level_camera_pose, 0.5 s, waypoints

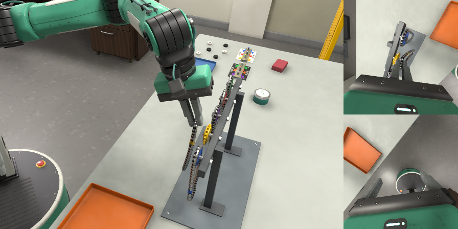R -369 481 361, 0 100 0, -86 0 -51, 110. L 72 437 507, 33 94 -6, -92 34 19, 8. Camera 704, 3 64 77, 100 -5 0
R408620340500600500414500449110 L518609377533594494408534519008

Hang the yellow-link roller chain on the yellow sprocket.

L523609378535594502406535495000
